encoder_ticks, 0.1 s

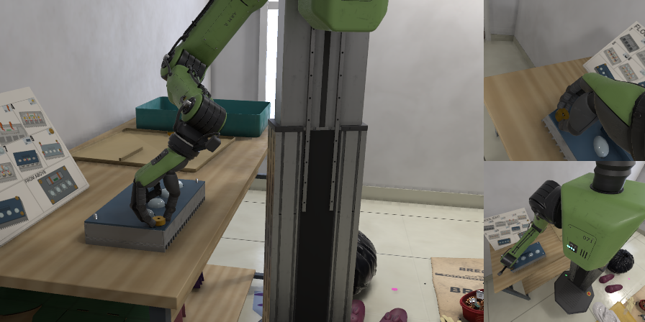R joints -20 38 106 -85 95, 315 -442 67, 0 3 -100, 15 -99 -3, 17, tips 8 29 124, 25 59 124, 10 63 125, -10 43 56. Torso joints 843. Base. Camera 1254 -412 461, -95 14 -28, 14 99 2
1820,2478,3257,1085,3133,17,8,29,124,25,59,124,10,63,125,-10,43,56,843,0,0,2048

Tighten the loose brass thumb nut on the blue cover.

1822,2474,3258,1077,3134,3,25,62,110,22,49,120,5,42,115,-10,43,56,843,0,0,2048
